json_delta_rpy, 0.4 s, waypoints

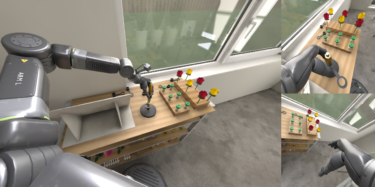R 313 -395 388, 0 0 -100, 100 0 0, 96, tips 15 -12 123, 21 106 124, 4 106 125, -13 107 122, -28 104 102. L 467 99 180, -27 -43 -86, -96 18 21, 21, tips 15 -27 124, 24 -62 125, 6 -65 125, -10 -43 56, -22 -42 51. Base. Head 18 45. Camera 69 24 591, 67 22 -71, 32 -95 0

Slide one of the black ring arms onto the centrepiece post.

{"right": {"position": {"x": 0.2, "y": 0.1, "z": 0.3}, "rotation": {"roll": -0.1, "pitch": 0.0, "yaw": 0.0}}, "left": {"position": {"x": -1.1, "y": 0.5, "z": -46.6}, "rotation": {"roll": 0.2, "pitch": 0.3, "yaw": -0.1}, "grip": 0.06, "thumb": {"thumb_x": 0.1, "thumb_y": -19.0, "thumb_z": -6.0}, "index": {"index_x": -1.5, "index_y": 6.4, "index_z": -2.4}, "middle": {"middle_x": 0.1, "middle_y": 11.3, "middle_z": -4.0}, "ring": {"ring_x": -0.4, "ring_y": 0.4, "ring_z": 0.0}, "little": {"little_x": 0.4, "little_y": 0.0, "little_z": 0.0}}}
